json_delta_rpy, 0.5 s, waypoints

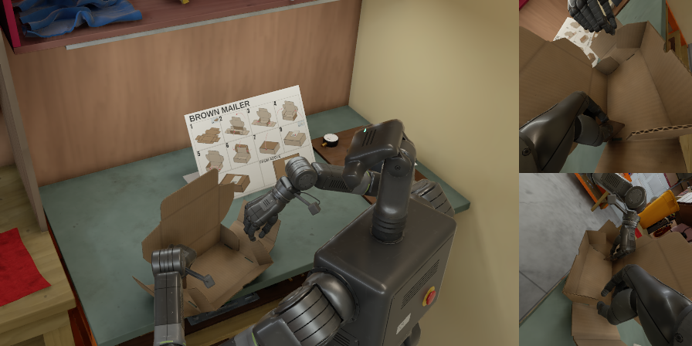R 413 -92 955, 21 0 -98, 26 96 6, 3, tips 15 33 123, 16 58 124, 6 44 72, -10 40 65, -22 39 58. L 496 118 898, 29 0 -96, -37 92 -11, 0, tips 16 -40 123, 17 -52 126, 7 -45 63, -10 -43 56, -22 -42 51. Base. Camera -401 859 2097, 52 -61 -59, -75 -67 3

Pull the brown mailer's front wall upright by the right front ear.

{"right": {"position": {"x": -2.6, "y": -2.7, "z": -29.1}, "rotation": {"roll": 0.2, "pitch": 0.2, "yaw": 0.0}, "grip": 0.00, "thumb": {"thumb_x": -0.5, "thumb_y": 4.7, "thumb_z": 1.8}, "index": {"index_x": 0.3, "index_y": -6.2, "index_z": 2.1}, "middle": {"middle_x": -0.1, "middle_y": 0.2, "middle_z": 2.6}, "ring": {"ring_x": -0.3, "ring_y": 0.0, "ring_z": 1.9}, "little": {"little_x": 0.2, "little_y": 0.3, "little_z": 1.1}}, "left": {"position": {"x": -0.6, "y": 0.3, "z": -7.8}, "rotation": {"roll": 0.2, "pitch": 1.0, "yaw": -0.1}, "thumb": {"thumb_x": 6.6, "thumb_y": -18.3, "thumb_z": -7.2}, "index": {"index_x": 3.7, "index_y": 22.4, "index_z": -10.7}, "middle": {"middle_x": 0.0, "middle_y": 0.5, "middle_z": 0.2}, "ring": {"ring_x": -0.3, "ring_y": 0.5, "ring_z": 0.1}, "little": {"little_x": 0.6, "little_y": 0.7, "little_z": 0.1}}, "base": {"forward": -0.1, "left": 0.1, "turn_left": 0.0}}
